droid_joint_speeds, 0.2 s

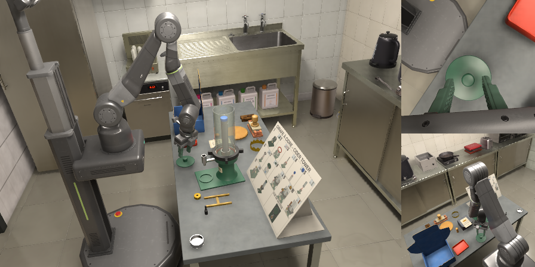R joints 0 50 112 23 30 29, 360 -15 62, -17 20 -97, 77 64 0, 43. Torso joints 465. Base. Camera 345 -1319 952, 6 85 -52, 99 -13 -8

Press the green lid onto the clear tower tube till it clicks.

[0.00, 0.00, 0.00, 0.00, 0.00, 0.00, 0.61, 0.000, 0.000, 0.000, 0.00]
